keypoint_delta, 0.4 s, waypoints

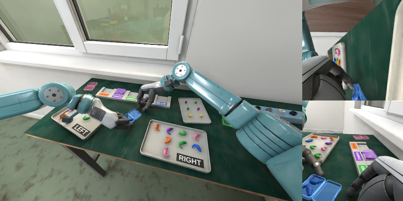R -41 341 330, -38 82 -43, -75 0 66, 6, tips 15 32 124, 15 62 126, 7 44 74. L -102 343 261, 47 72 51, -75 1 66, 30, tips 15 -15 125, 16 -76 125, 7 -43 72. Base. Camera 358, 0 68 74, 100 0 0

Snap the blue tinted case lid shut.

R491500489504499498497499504t500500500i500500500m500500500 L500470500511500490488501510t501493499i500506499m500500495
